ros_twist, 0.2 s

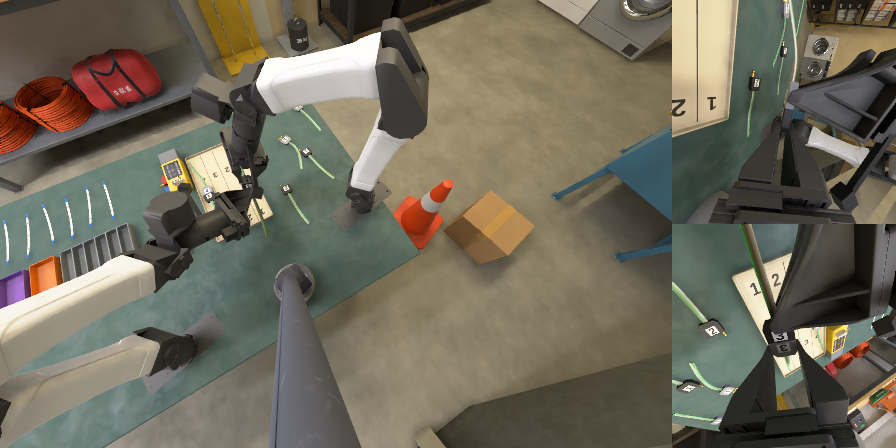R 273 -73 121, 32 31 -89, 23 89 39, 31. L 242 -56 116, 3 -92 -39, -6 -39 92, 8. Camera -118 -37 619, 27 -24 -93, -66 -75 0

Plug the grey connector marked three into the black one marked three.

right_twist: {linear: {x: -0.015, y: 0.002, z: -0.007}, angular: {x: 0.02, y: 0.05, z: 0.10}}
right_gripper: {position: 0.021}
left_twist: {linear: {x: 0.002, y: -0.002, z: 0.002}, angular: {x: 0.01, y: 0.01, z: 0.01}}
left_gripper: {position: 0.027}
